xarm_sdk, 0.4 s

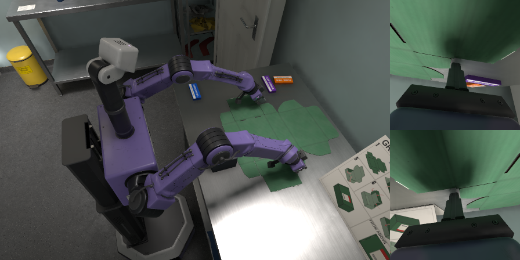R 716 -221 918, 60 -4 -80, 5 100 -1, 0. L 735 183 918, 61 -3 -79, 4 100 0, 0. Base. Camera 135 -602 1891, 17 58 -80, 95 -30 -2
right.set_servo_cartesian([715.9, -221.2, 918.0, -179.6, 37.2, 177.2])
right.set_gripper_position(0)
left.set_servo_cartesian([734.8, 183.0, 918.0, -179.9, 37.4, 177.5])
left.set_gripper_position(0)
base.move(0.0, 0.0, 0.0)

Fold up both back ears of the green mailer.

right.set_servo_cartesian([717.8, -210.5, 929.9, -179.9, 36.9, 177.2])
left.set_servo_cartesian([734.9, 172.7, 929.9, -179.6, 37.1, 177.6])
